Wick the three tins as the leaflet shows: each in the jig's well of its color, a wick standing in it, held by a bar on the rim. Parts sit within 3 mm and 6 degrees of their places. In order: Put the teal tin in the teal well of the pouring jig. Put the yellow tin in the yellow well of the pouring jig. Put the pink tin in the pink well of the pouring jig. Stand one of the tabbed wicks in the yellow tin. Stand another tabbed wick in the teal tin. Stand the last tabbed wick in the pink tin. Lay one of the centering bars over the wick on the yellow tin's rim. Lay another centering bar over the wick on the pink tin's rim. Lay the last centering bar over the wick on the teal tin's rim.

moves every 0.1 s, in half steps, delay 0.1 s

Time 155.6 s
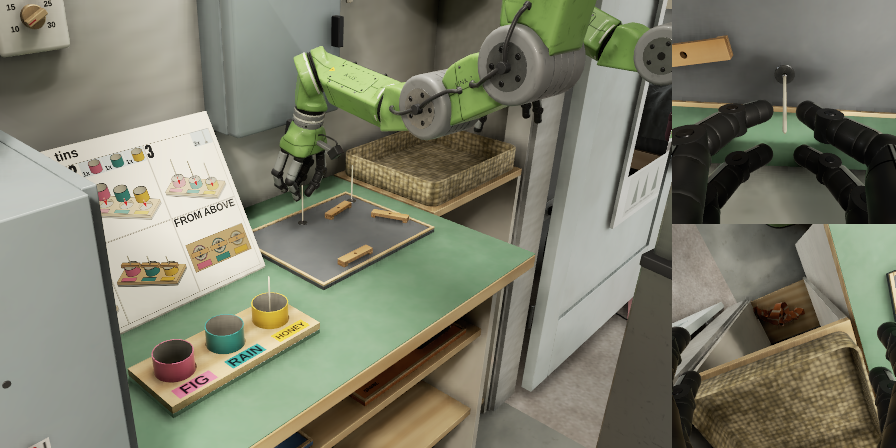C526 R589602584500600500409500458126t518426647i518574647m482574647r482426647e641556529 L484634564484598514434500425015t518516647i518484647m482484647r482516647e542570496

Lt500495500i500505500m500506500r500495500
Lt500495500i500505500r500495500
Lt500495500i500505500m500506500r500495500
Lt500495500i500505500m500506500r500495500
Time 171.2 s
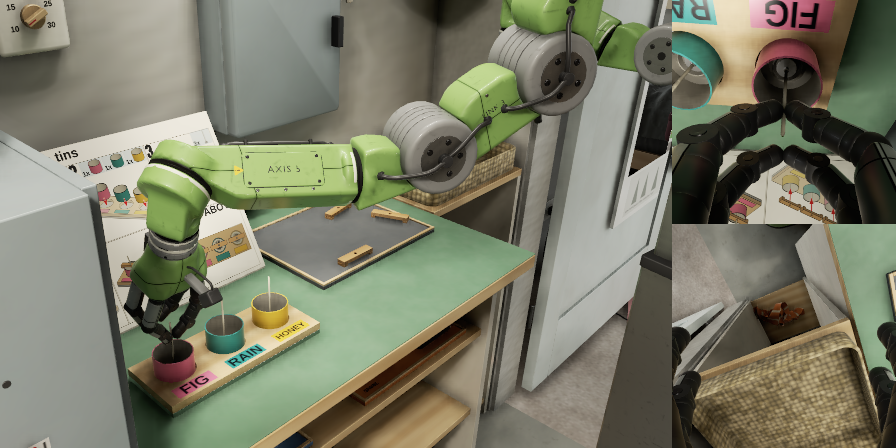C526 R589602584500600500409500458126t518426647i518574647m482574647r482426647e641556529 L445633442478595522433502425000t518508647i518492647m482493646r482507646e532571451

Lt500501500i500498500m500499500r500502500
Lt500502500i500498500m500498500r500502500
Lt500503500i500497500m500497500r500503500
Lt500507500i500494500m500493500r500507500
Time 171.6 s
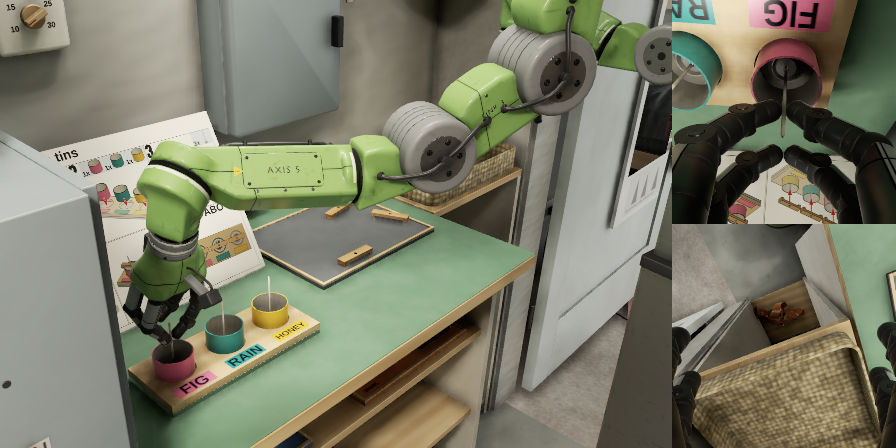C526 R589602584500600500409500458126t518426647i518574647m482574647r482426647e641556529 L445633442478595522433502425003t518509647i518490647m482492646r482508646e532571451

hold
hold
hold
hold
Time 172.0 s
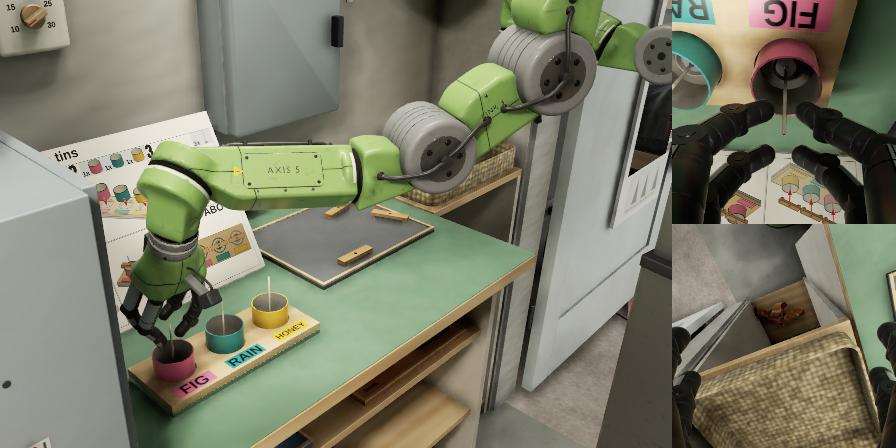C526 R589602584500600500409500458126t518426647i518574647m482574647r482426647e641556529 L445633442478595522433502425015t518516647i518484647m482485646r482515646e532571451

Lm500499500
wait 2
L503482501t500502499i500498499m500498500r500502500
L504462503r500503500
L514442517t500506500i500494500m500494501r500506501
L528434537499498498500m500495500e524498519
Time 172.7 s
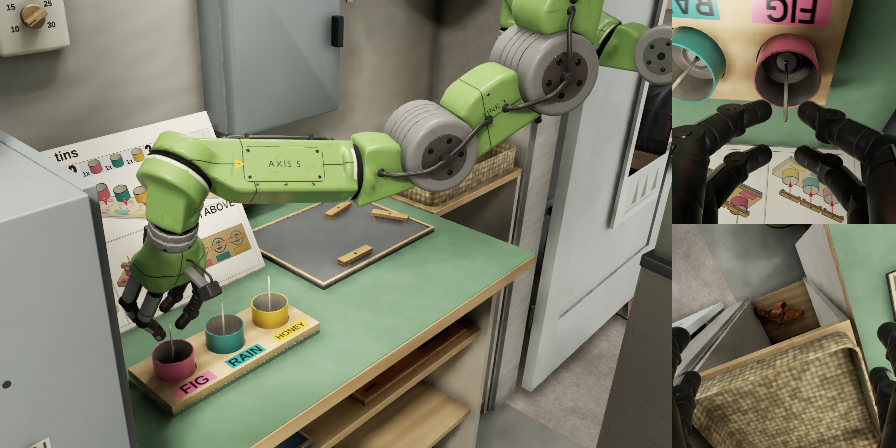C526 R589602584500600500409500458126t518426647i518574647m482574647r482426647e641556529 L445629442477595522433501425018t518517646i518483646m482483646r482517646e533570451

L542452563498494497500m500496500r500504500e540510530
L554480584497492495500e552512535
L561498592496492493500
L561504592498494492500
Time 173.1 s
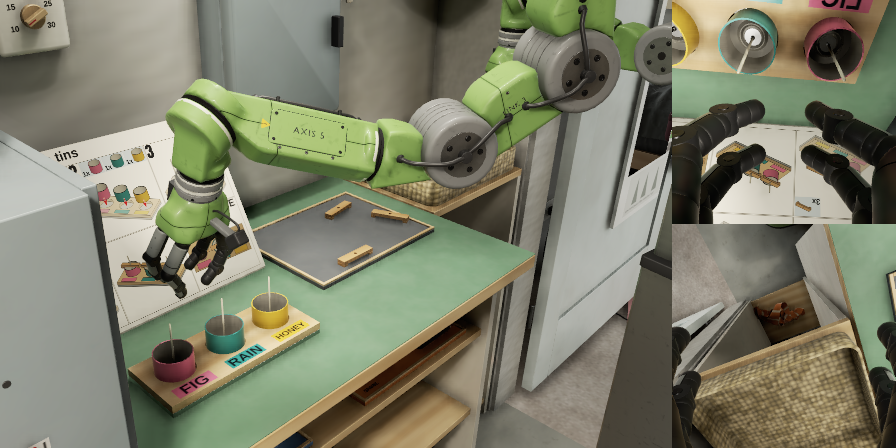C526 R589602584500600500409500458126t518426647i518574647m482574647r482426647e641556529 L453619455478596519436501423027t518522647i518478647m482478646r482522646e542571457

L562506594498494492500
L562504594498492492500
L562504594499492494500
L562506594499494494500
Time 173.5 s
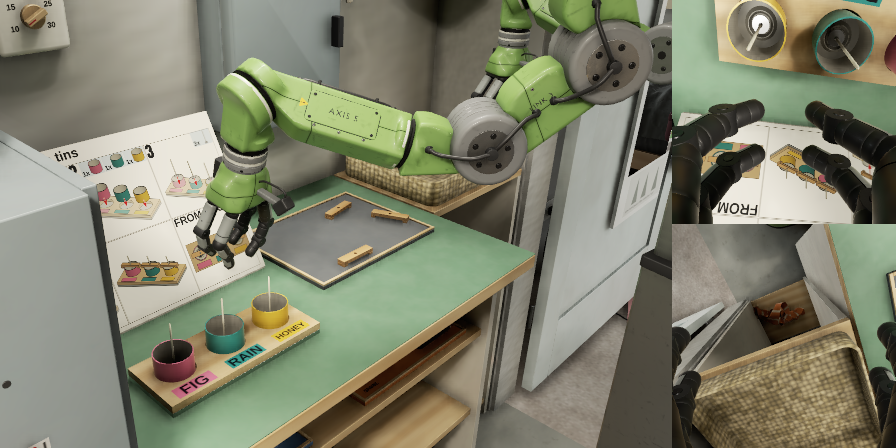C526 R589602584500600500409500458126t518426647i518574647m482574647r482426647e641556529 L466619474482597515441501419028t518522647i518478647m482478646r482522646e554572463

L562506594498494492500
L562506594498492492500
L561504592499492494500
L562504591499492494500
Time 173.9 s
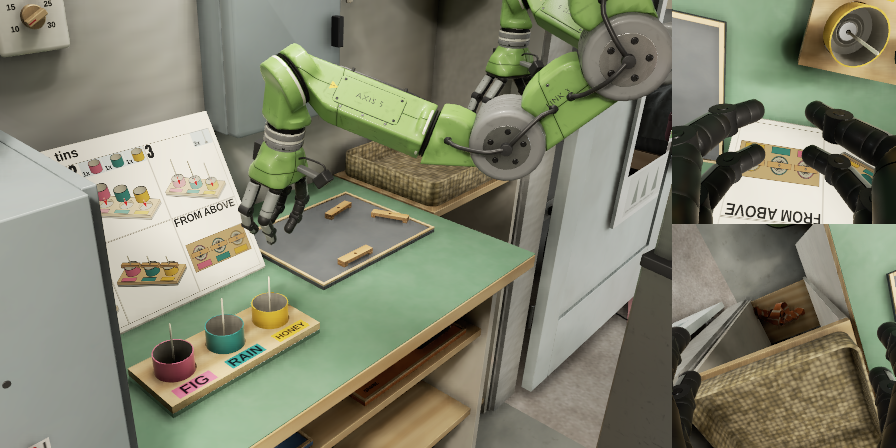C526 R589602584500600500409500458126t518426647i518574647m482574647r482426647e641556529 L479620495485598511446501416028t518522647i518478647m482478646r482522646e561572465

L562504594499494494500
L562506594498494492500
L562506594498492492500
L562504594499492494500
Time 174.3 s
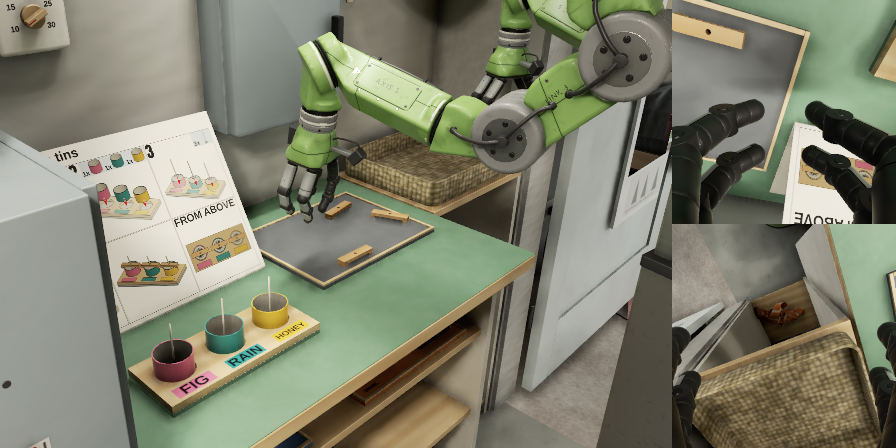C526 R589602584500600500409500458126t518426647i518574647m482574647r482426647e641556529 L493620514488599508450501413028t518522647i518478647m482478646r482522646e563570467

L561504592499492494500
L561504592498492492500
L562504594498494492500
L562504594499494494500
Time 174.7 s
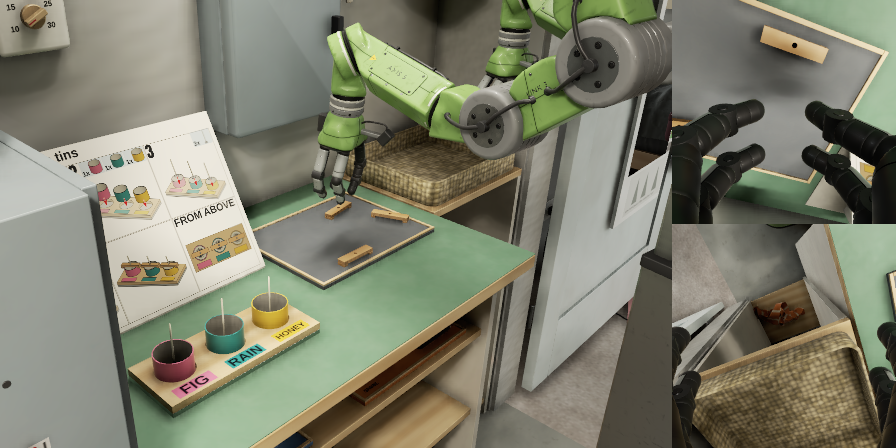C526 R589602584500600500409500458126t518426647i518574647m482574647r482426647e641556529 L506621534492600505456501410028t518522647i518478647m482478646r482522646e560567473

L562504594497492495500
L561506592496492493500
L559520589498492492500
L554538584499492494500
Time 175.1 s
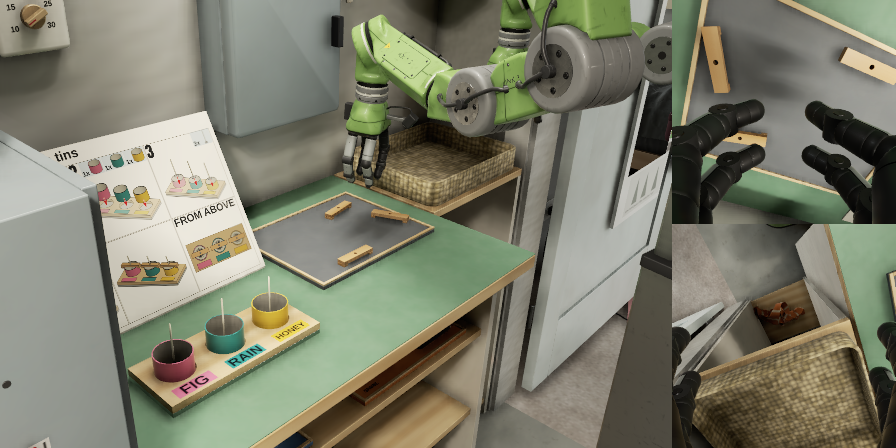C526 R589602584500600500409500458126t518426647i518574647m482574647r482426647e641556529 L519621554496600501461500408028t518522647i518478647m482478646r482522646e557564486

L542560563500494496500
L527574540e499520531
L515566519
L506546506
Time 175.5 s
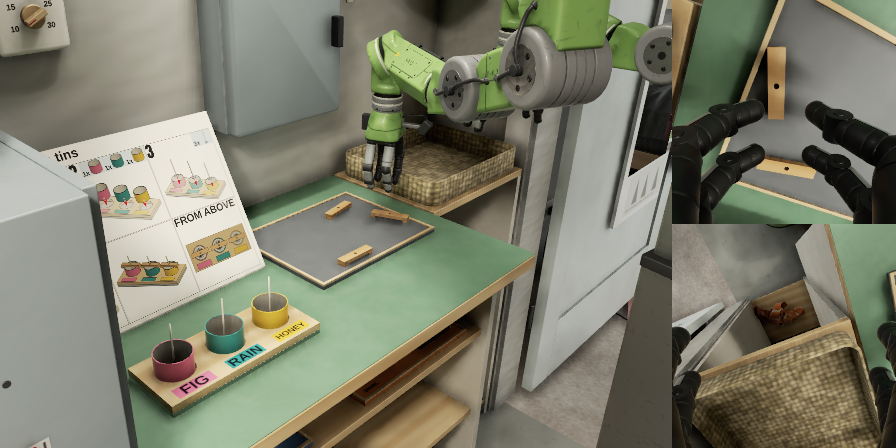C526 R589603584500600500409500458126t518426647i518574647m482574647r482426647e641557529 L528633568500600499465499406028t518522647i518478647m482478646r482522646e556564497

L503522501
L501510497
hold
hold
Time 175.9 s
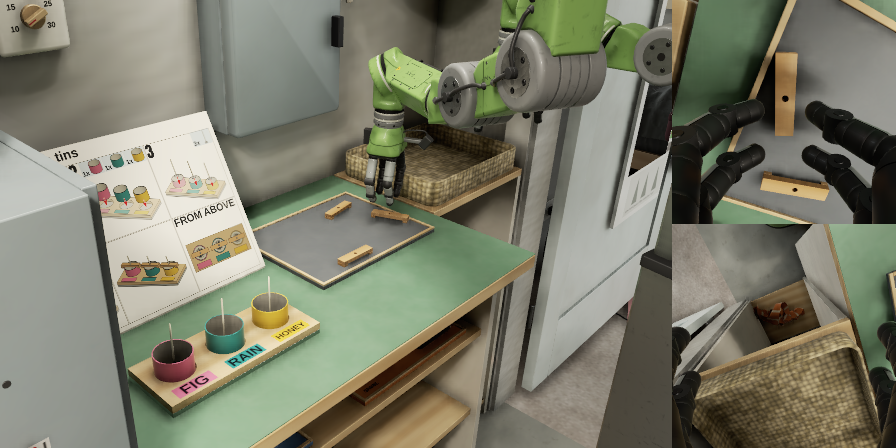C526 R589602584500600500409500458126t518426647i518574647m482574647r482426647e641557529 L529639569500600500465500406028t518522647i518478647m482478646r482522646e556566498

L501512497t500498500i500502500m500502500r500498500e498492501
Re500494500 L499524498t500496499i500506499m500505499r500495499e497496504
L499536498t500499500i500501500m500501500r500499500
L499540498
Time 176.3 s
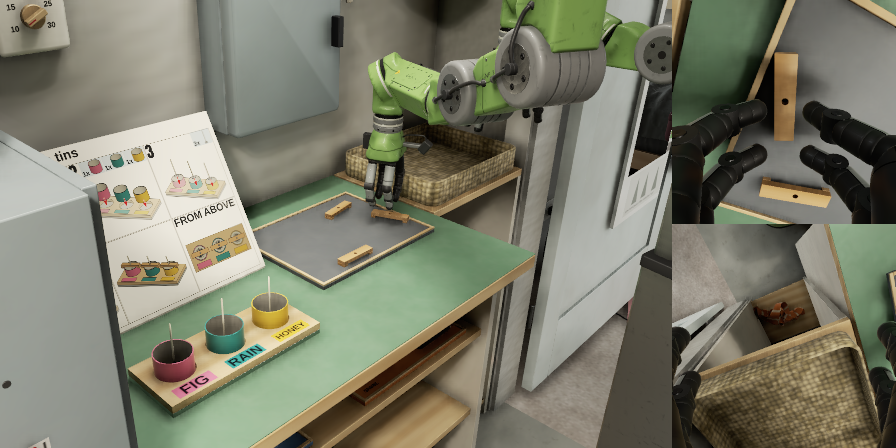C526 R589602584500600500409500458126t518426647i518574647m482574647r482426647e641556529 L528642569500600500465500406022t518519646i518481646m482481646r482519646e556566498

L499534498
L500526500502500499500i500499500
L502514499
hold
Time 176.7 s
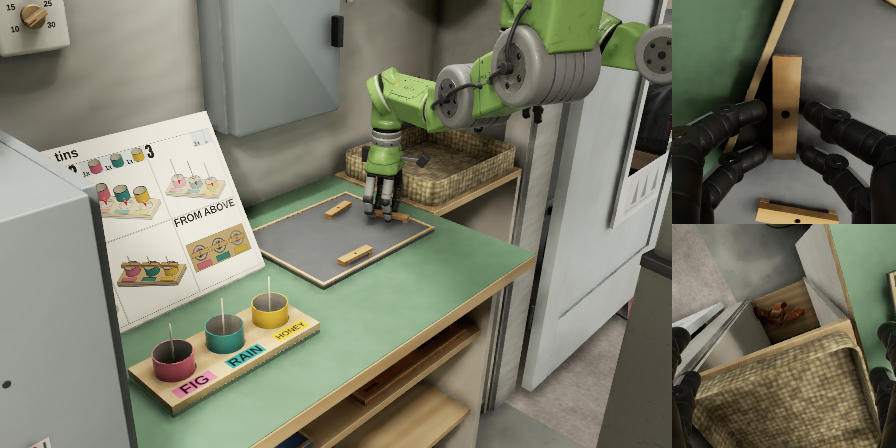C526 R589602584500600500409500458126t518426647i518574647m482574647r482426647e641556529 L528649569500600500465500406024t518520647i518481646m482480646r482520646e555568500

hold
Lt500497500i500502500m500502500r500498500
Lt500495500i500504500m500504500r500496500
Lt500495500m500504500
Lt500495500i500504500m500504500r500496500
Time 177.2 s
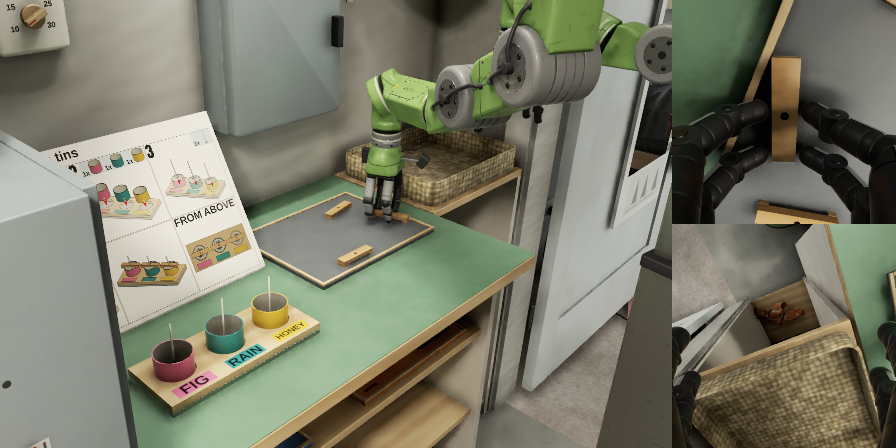C526 R589602584500600500409500458126t518426647i518574647m482574647r482426647e641556529 L528649569500600501465501406020t518518647i518482646m482481646r482519646e555568499

Lt500495500i500504500m500504500r500496500
Lt500500499i500499500m500504500r500496500
Lt500497499i500502500m500501500r500499500
Lt500494498i500507498m500506498r500494498
Lt500493498i500508497m500507497
hold
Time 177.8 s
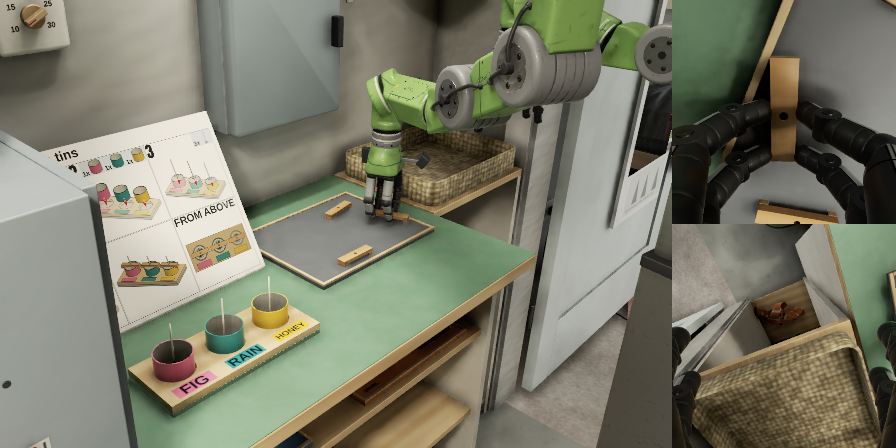C526 R589602584500600500409500458126t518426647i518574647m482574647r482426647e641556529 L528649569500600501465501406014t518514647i518484647m482484647r482515647e555568499

hold
L500484496
L495466487500498500500
L481460462500490500500
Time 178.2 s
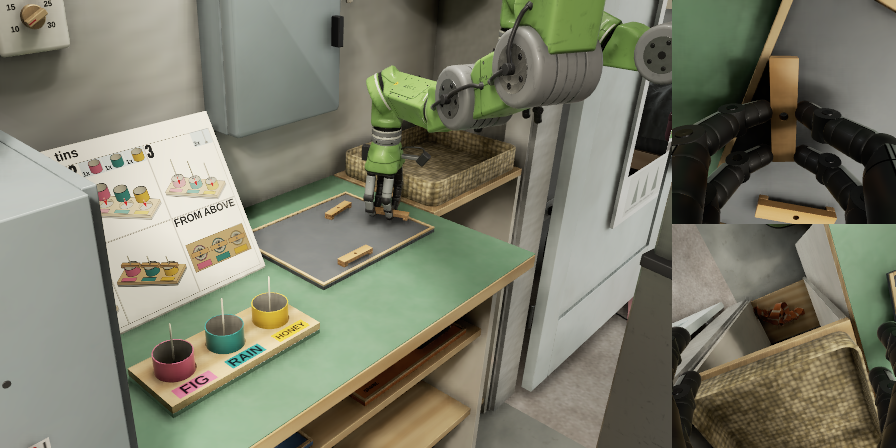C526 R589602584500600500409500458126t518426647i518574647m482574647r482426647e641556529 L528646569500600501465501406014t518514647i518484646m482485646r482515646e555568499

L468464435498478501500
L459474418498472501500
L453482407499470498500
L453486403499468498500
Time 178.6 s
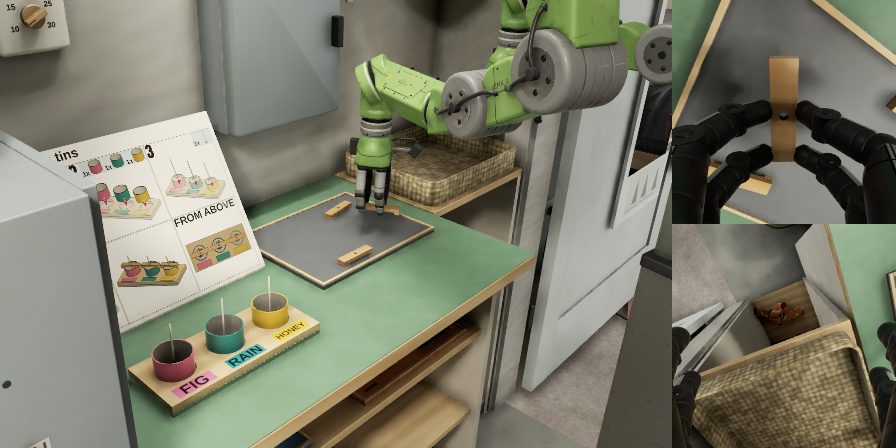C526 R589602584500600500409500458126t518426647i518574647m482574647r482426647e641556529 L521639555500600501481501402014t518514647i518484646m482485646r482515646e557567488

L453486403498468501500
L451484404498468501500
L450484402498468501500
L450486402498470501500
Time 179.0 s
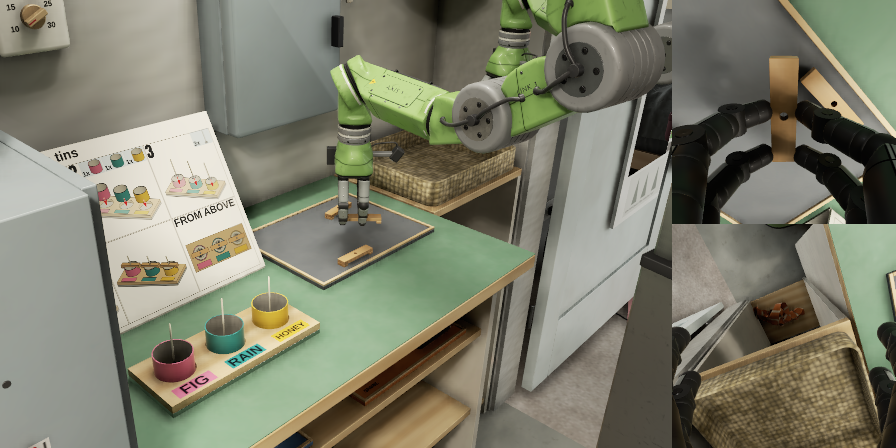C526 R589602584500600500409500458126t518426647i518574647m482574647r482426647e641556529 L510635534500600501504501400014t518514647i518484646m482485646r482515646e559567476

L453486403497470499500
L452486406497468499500
L451486404498468501500
L450486402498468501500
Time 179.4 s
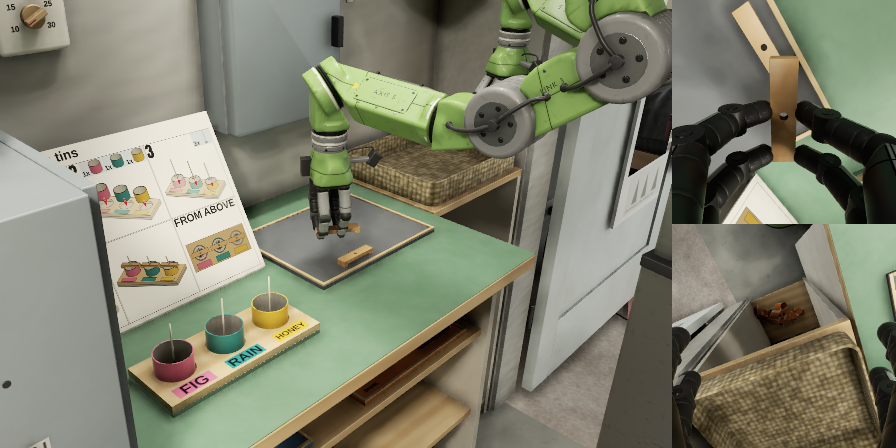C526 R589602584500600500409500458126t518426647i518574647m482574647r482426647e641556529 L499631513500600501527501404014t518514647i518484646m482485646r482515646e561566469

L452486401497468502500
L450486402497468502500
L451484404498468501500
L451484404498470501500
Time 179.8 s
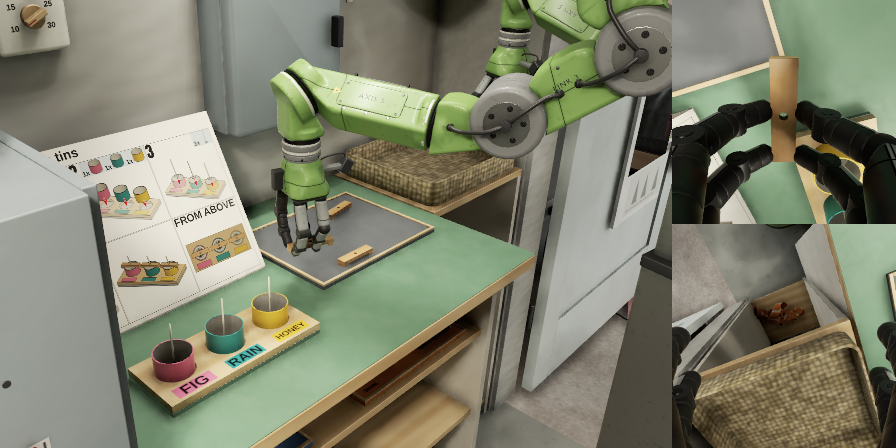C526 R589602584500600500409500458126t518426647i518574647m482574647r482426647e641556529 L488628493500600501549501413014t518514647i518484646m482485646r482515646e561565466

L451486404497470499500
L455490411497470499500
L460494419498472501500
L472510447498482501500
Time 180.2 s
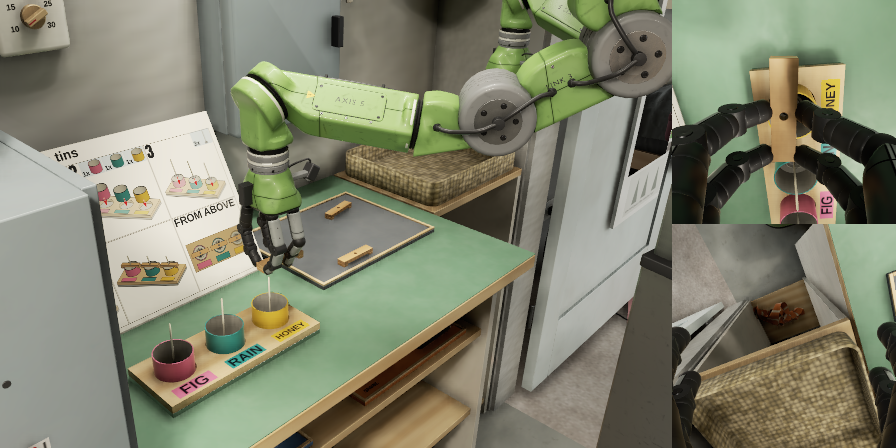C526 R589602584500600500409500458126t518426647i518574647m482574647r482426647e641556529 L478625473500600501567500426014t518514647i518484646m482485646r482515646e555563464

L487522473498492501500
L498518492
hold
L500502500
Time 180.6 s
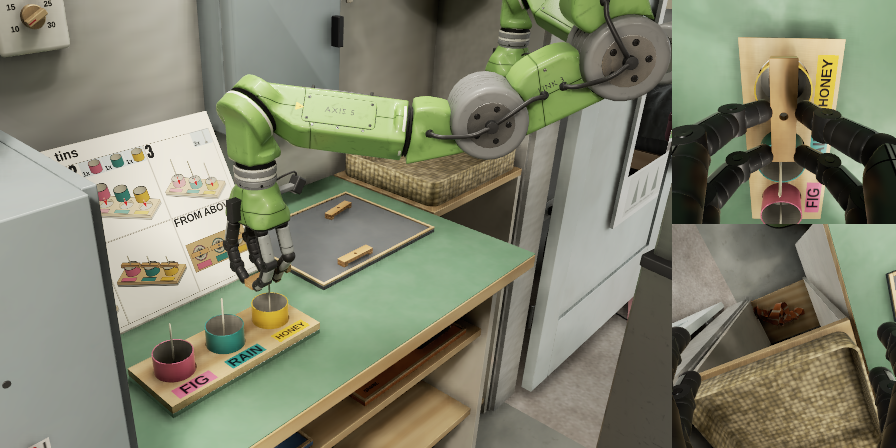C526 R589602584500600500409500458126t518426647i518574647m482574647r482426647e641556529 L475628468500600500572500430014t518514647i518484646m482485646r482515646e552564463

hold
L502502499
L503510501498502501500t500495498r500494497
L501518502
L501524502
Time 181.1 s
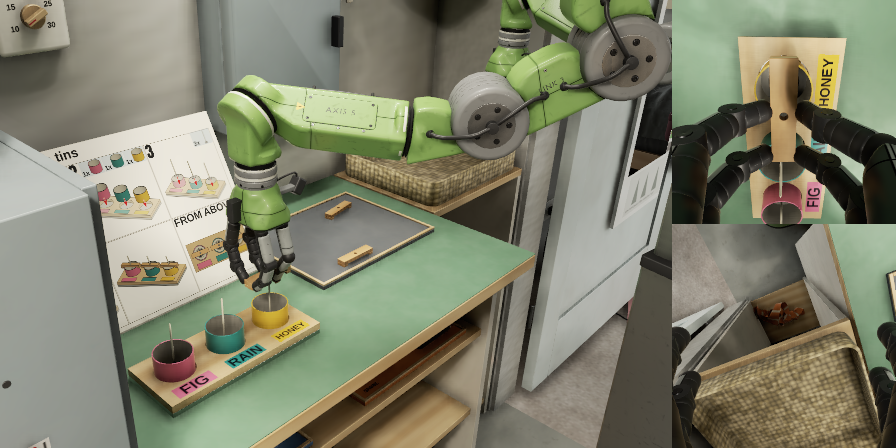C526 R589602584500600500409500458126t518426647i518574647m482574647r482426647e641556529 L476628468500600500571500430014t518514647i518484646m482485646r482515646e553564463

L502528499
L502534499
L502540499
L502534499
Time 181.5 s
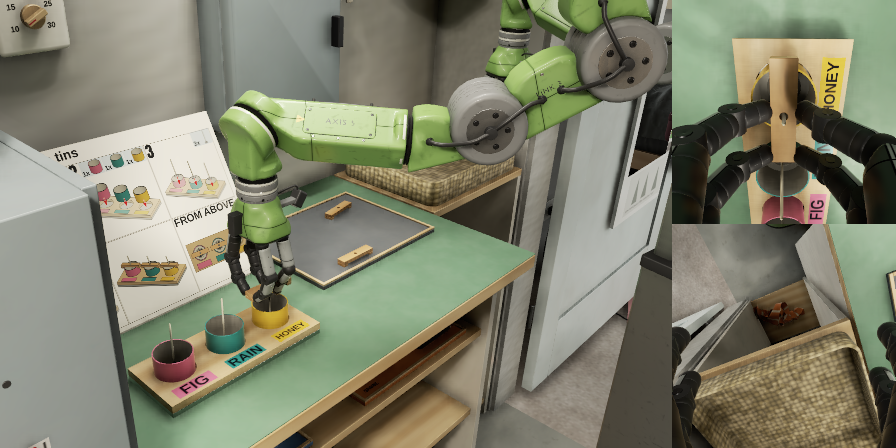C526 R589602584500600500409500458126t518426647i518574647m482574647r482426647e641556529 L476634468500600499571499429014t518514647i518484646m482485646r482515646e552566463

L500522500t500496499i500505499m500504499r500495499
L502512499t500499500i500502500m500501500r500498500
Lt500501500i500499500m500499500r500501500
L502502499t500501500m500499500r500501500
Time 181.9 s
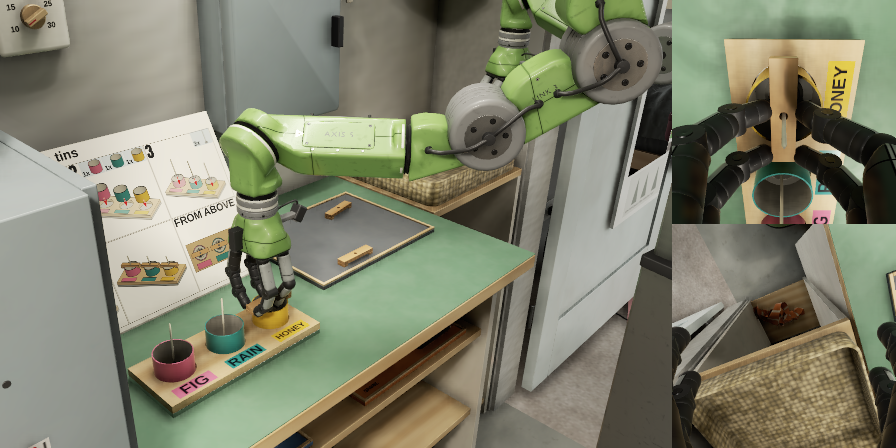C526 R589602584500600500409500458126t518426647i518574647m482574647r482426647e641556529 L476639468500600499571500429015t518515647i518484647m482485647r482516646e552568463

Lt500502500i500498500m500498500r500502500
Lt500502500i500498500m500498500r500503500
Li500498500
Lt500502500i500499500r500501500
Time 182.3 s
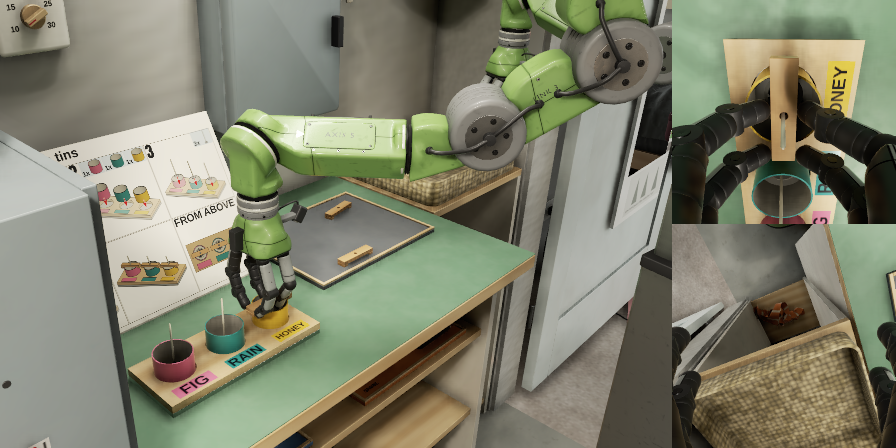C526 R589602584500600500409500458126t518426647i518574647m482574647r482426647e641556529 L476639468500600499571500429019t518517647i518482647m482483647r482518646e552568463

hold
Lt500501499
Lm500499500
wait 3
L502486499t500505500i500495500m500496500r500505500
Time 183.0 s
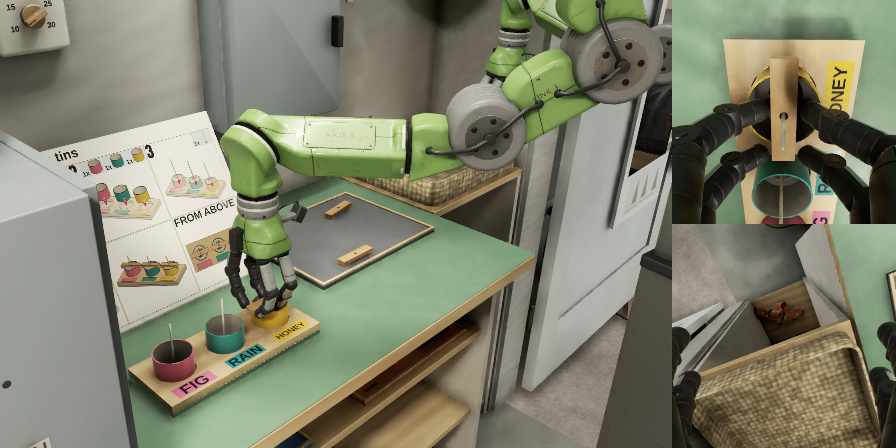C526 R589602584500600500409500458126t518426647i518574647m482574647r482426647e641556529 L476639468500600499571500429022t518519646i518481647m482481647r482519646e552568463

L503468501t500503500i500497500m500497500r500503500
L504444507
L512432516
L530456545
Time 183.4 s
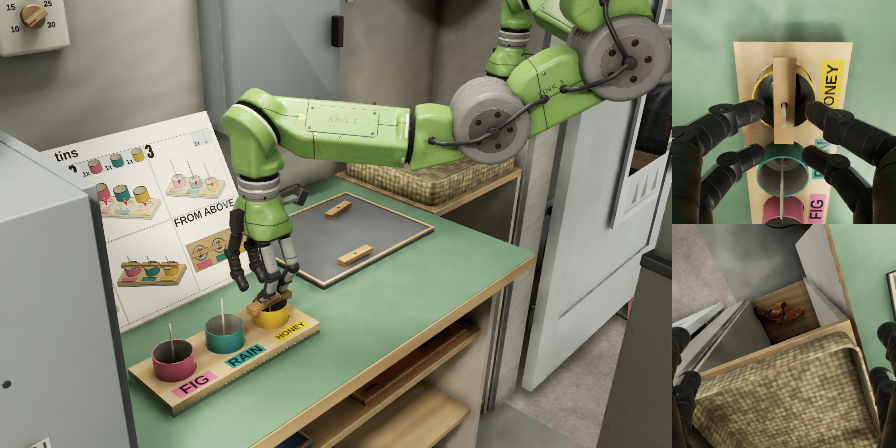C526 R589602584500600500409500458126t518426647i518574647m482574647r482426647e641556529 L476630469499600499571500429028t518522646i518478647m482478647r482522646e553566464

L549494576
L560516590
L562524594502498499500
L561528592
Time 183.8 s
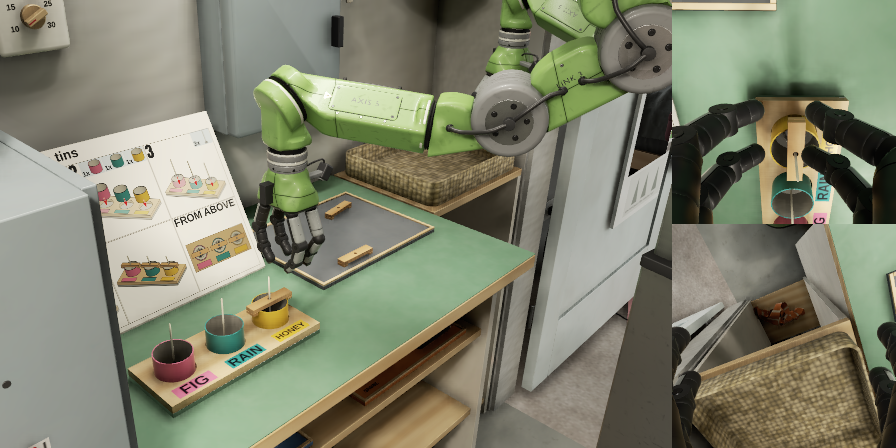C526 R589602584500600500409500458126t518426647i518574647m482574647r482426647e641556529 L487628485499600499571500430028t518522646i518478647m482478647r482522646e560563465

L561528592
L559528593
L562528594
L560528590
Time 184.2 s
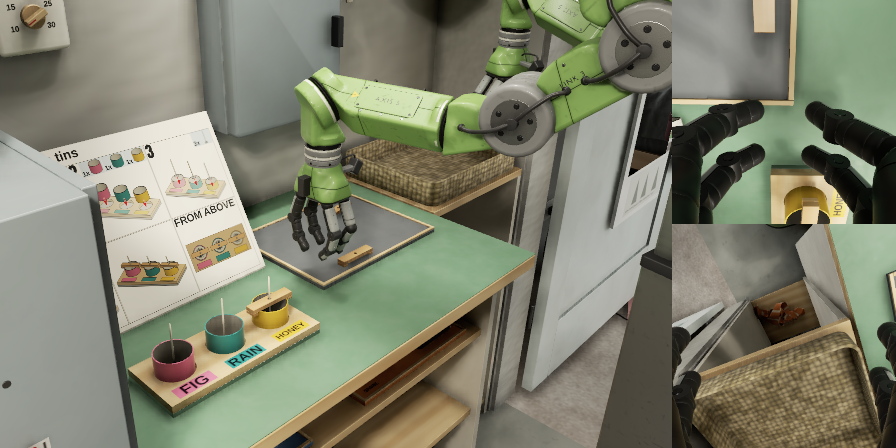C526 R589602584500600500409500458126t518426647i518574647m482574647r482426647e641556529 L499634505499600499572500430028t518522646i518478647m482478647r482522646e565564465

L554526580503498498500
L540518563
L525512541
L513508520
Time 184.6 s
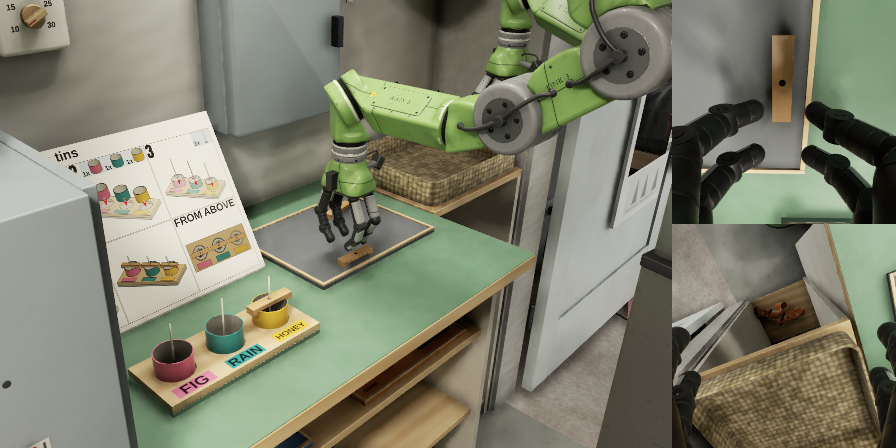C526 R589602584500600500409500458126t518426647i518574647m482574647r482426647e641556529 L509638520500600500572500431028t518522646i518478647m482478647r482522646e564564467

hold
hold
hold
L502514499t500499500i500503499m500503499r500498500
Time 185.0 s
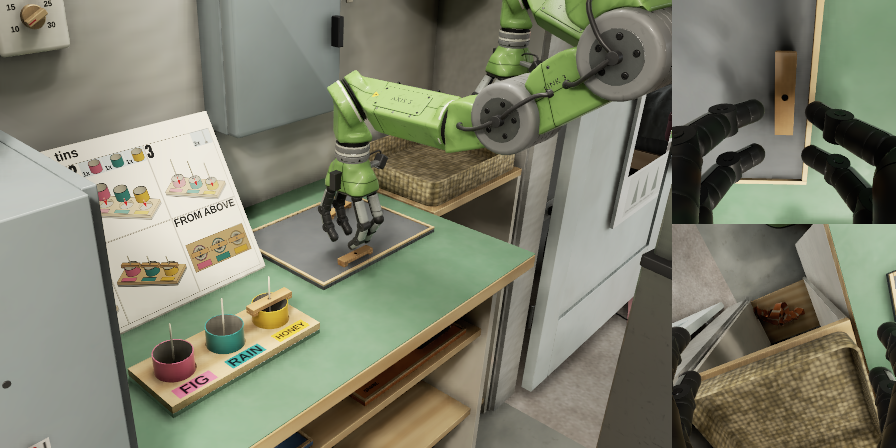C526 R589602584500600500409500458126t518426647i518574647m482574647r482426647e641556529 L510639522500600500572500431028t518522646i518478647m482478647r482522646e564565468

L502526499t500496499i500508498m500508498r500493498
L499536498t500499500i500502500m500502500r500499500
L499540498t500496499i500506499m500506499r500494499
L500534500t500501501i500497501m500497501r500502501
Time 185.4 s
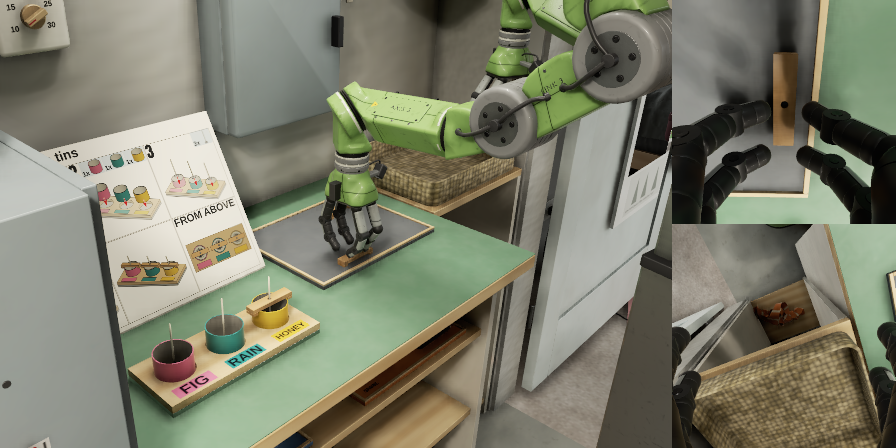C526 R589602584500600500409500458126t518426647i518574647m482574647r482426647e641556529 L510645522500600500572500431021t518520646i518482646m482482646r482518646e564566468

L502526499r500502501
L502514499
hold
hold
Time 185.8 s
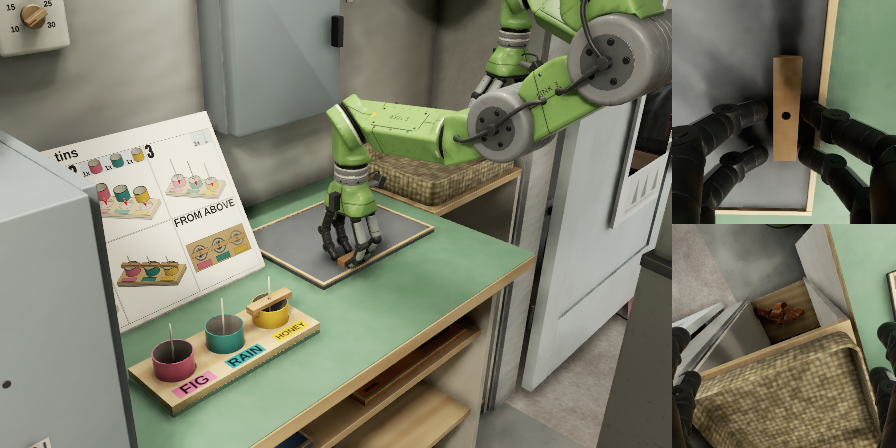C526 R589602584500600500409500458126t518426647i518574647m482574647r482426647e641556529 L510649522500600500572500431023t518519646i518480647m482480646r482519646e563568469

Lt500495500i500505500m500505500r500495500
hold
Lt500495500i500505500
Li500502500m500505500r500495500
Lt500497499i500504499m500504499r500496499
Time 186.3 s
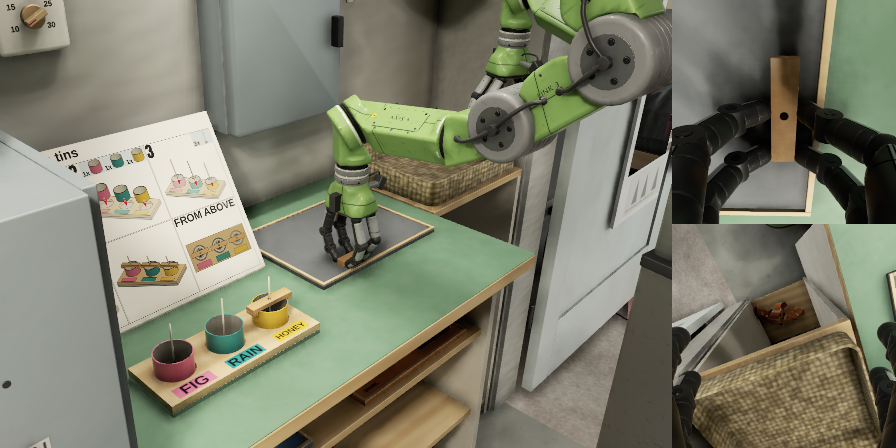C526 R589602584500600500409500458126t518426647i518574647m482574647r482426647e641556529 L510649522500600500572500431016t518515647i518484647m482484647r482515647e563568469

Lt500496498i500508497m500507497r500493497
hold
hold
Li500506498
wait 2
L499484498
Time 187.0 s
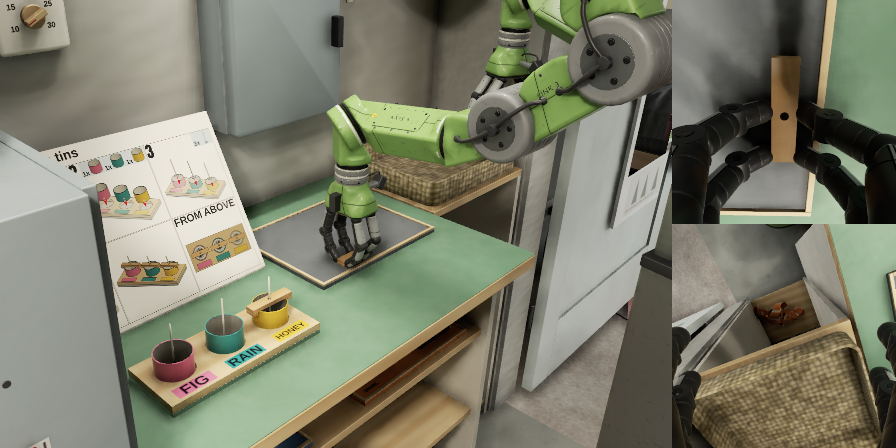C526 R589602584500600500409500458126t518426647i518574647m482574647r482426647e641556529 L510649522500600500572500431014t518515646i518485646m482485646r482515646e563568469

L497464495
L484444484
L469434469
L450444452
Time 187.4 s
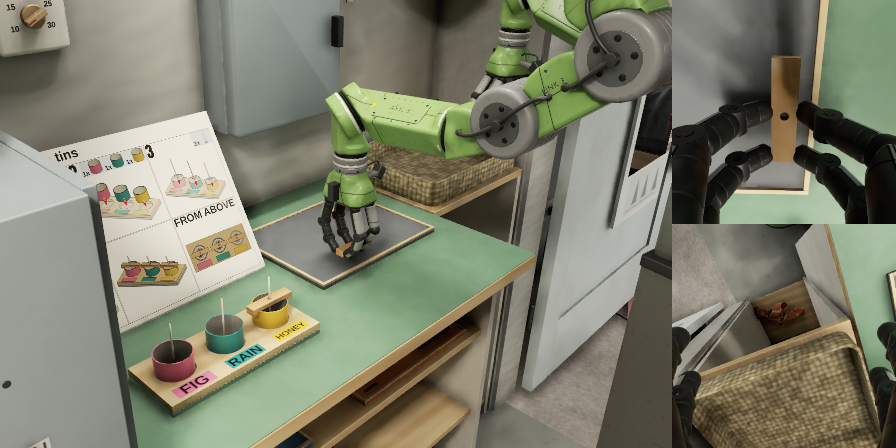C526 R589602584500600500409500458126t518426647i518574647m482574647r482426647e641556529 L509641520500600500572500431014t518515646i518485646m482485646r482515646e564566468

L434464436
L426480429
L424488426
L423490424
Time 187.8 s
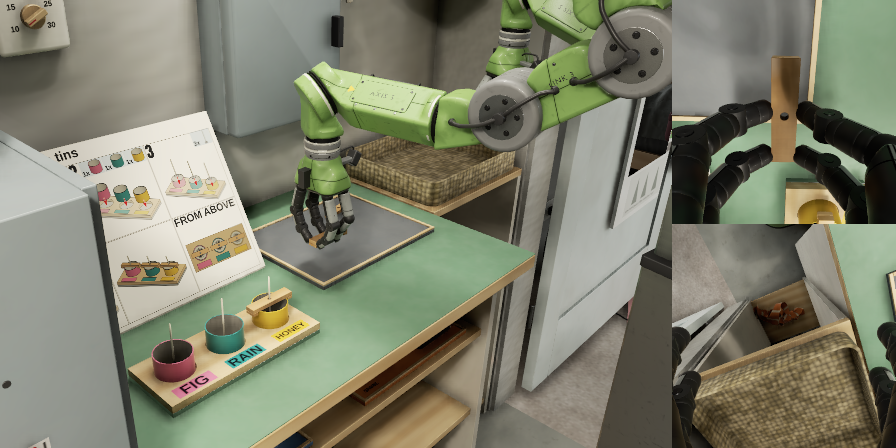C526 R589602584500600500409500458126t518426647i518574647m482574647r482426647e641556529 L496632508500600501572500431014t518515646i518485646m482485646r482515646e561563468

L426490425
L429490423
L431490417
L434492415
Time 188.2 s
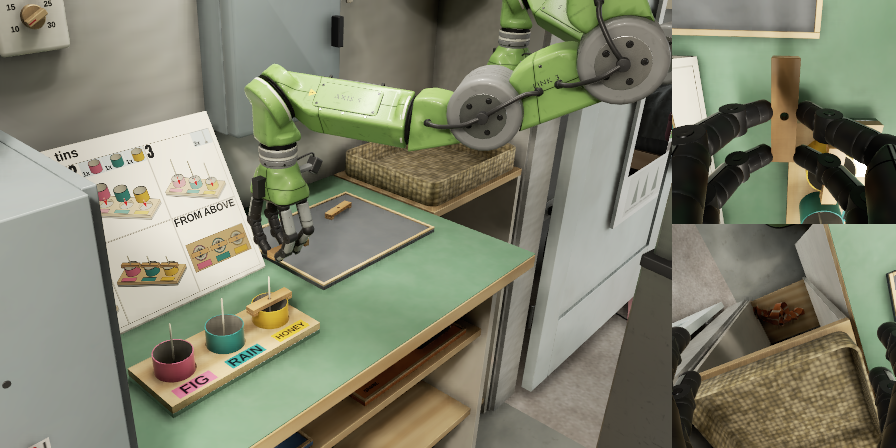C526 R589602584500600500409500458126t518426647i518574647m482574647r482426647e641556529 L479630492501600501572500431014t518515646i518485646m482485646r482515646e552562468

L436492414
L440490412
L443490410
L446490407
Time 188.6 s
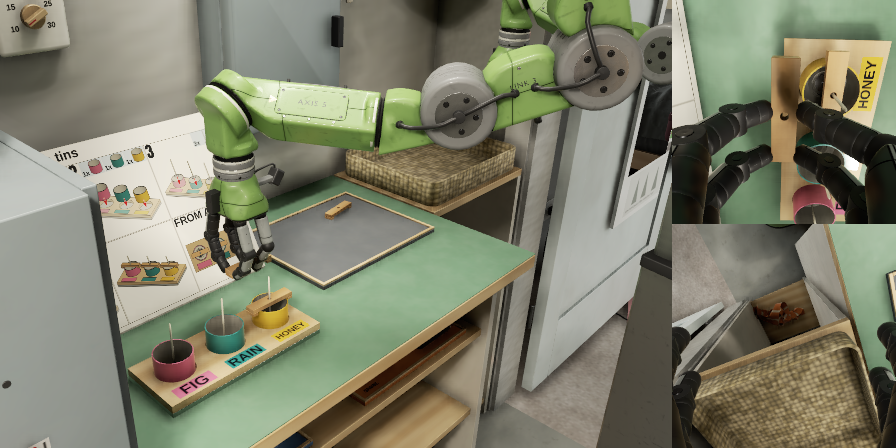C526 R589602584500600500409500458126t518426647i518574647m482574647r482426647e641556529 L466627473501600501572500431014t518515646i518485646m482485646r482515646e542561465

L450490407
L452490406
L450490407
L453492412
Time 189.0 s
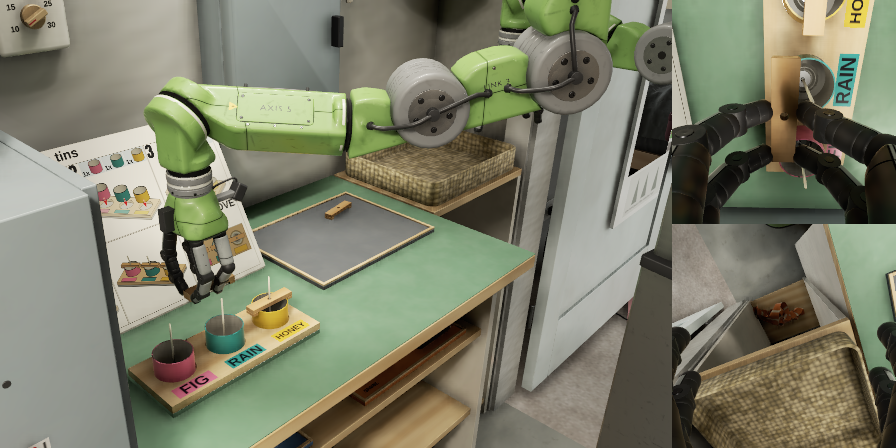C526 R589602584500600500409500458126t518426647i518574647m482574647r482426647e641556529 L454625453501600501572500431014t518515646i518485646m482485646r482515646e530559459

L459498422
L473512448
L489522476
L499518494
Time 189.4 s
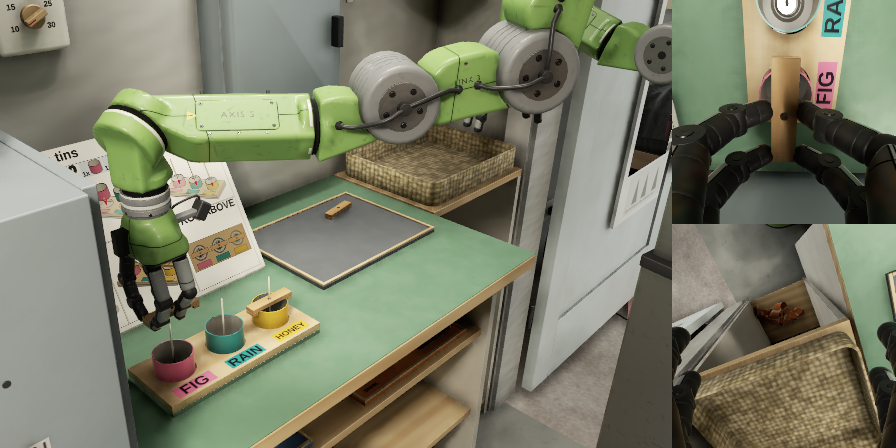C526 R589602584500600500409500458126t518426647i518574647m482574647r482426647e641556529 L445625437501600501572500431014t518515646i518485646m482485646r482515646e520555452

hold
hold
L502502499
L502504499
